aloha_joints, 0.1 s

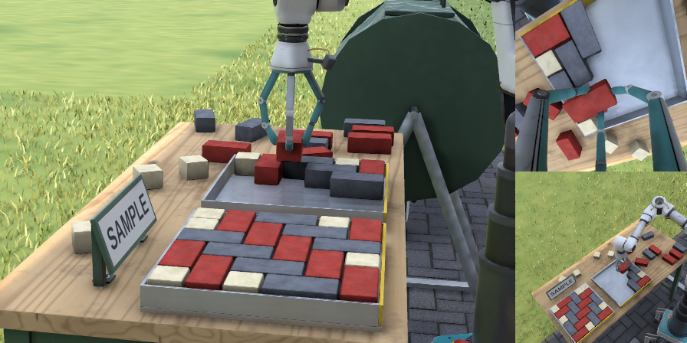R joints 104 23 -108 112 95 -76 70, 518 -5 105, -1 -3 -100, 96 26 -2, 50, tips 0 -32 198, 24 14 198, -29 16 199. Torso joints 343. Base. Camera 904 1600 518, -19 -94 -28, -98 19 2
[1.813, 0.409, -1.884, 1.946, 1.665, -1.326, 1.228, 0.29, 0.000, -0.032, 0.198, 0.024, 0.014, 0.198, -0.029, 0.016, 0.199, 0.343, 0.000, 0.000, 0.000]

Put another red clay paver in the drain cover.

[1.802, 0.369, -1.884, 1.919, 1.665, -1.318, 1.321, 0.20, 0.000, -0.007, 0.191, 0.001, 0.000, 0.190, 0.001, -0.008, 0.186, 0.342, 0.000, 0.000, 0.000]
